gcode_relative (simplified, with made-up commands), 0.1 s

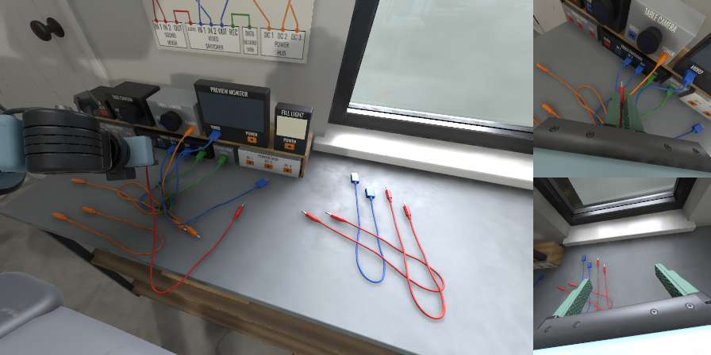R 505 -343 264, 69 11 -71, 15 -99 -1, 110. L 491 385 125, 63 31 -71, 44 -90 0, 9. Base. Head 17 46. Camera 230 24 433, 67 21 -72, 29 -96 0

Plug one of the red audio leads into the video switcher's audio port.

T2 G91 G1 X6.6 Y21.6 Z0.9 A-0.1 B0.2 C-3.4 S0.0
